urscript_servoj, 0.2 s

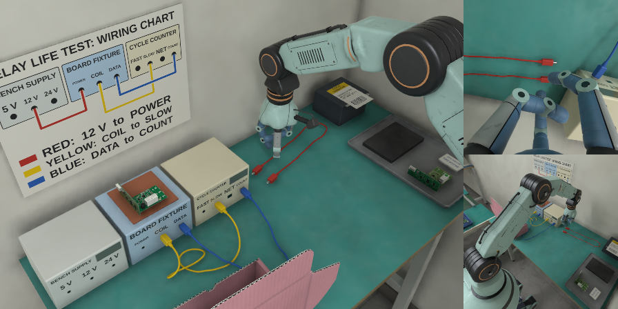R joints 1 42 71 -1 59 -74, 594 -21 904, -1 -3 -100, 28 96 -3, 31, tips 0 29 102, 19 10 146, -18 11 147. Torso joints 255. Base. Camera -20 637 1681, 57 -48 -67, -64 -77 0
servoj([0.0238, 0.7314, 1.2417, -0.0256, 1.0221, -1.2996])
rq_move(199)
set_thumb([0.000, 0.029, 0.102])
set_index([0.019, 0.010, 0.146])
set_middle([-0.018, 0.011, 0.147])
set_torso([0.255])
set_base([0.000, 0.000, 0.0000])

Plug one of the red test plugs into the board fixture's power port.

servoj([0.0963, 0.7846, 1.1674, 0.1541, 1.0819, -1.7146])
rq_move(200)
set_thumb([0.000, 0.028, 0.102])
set_middle([-0.019, 0.011, 0.147])
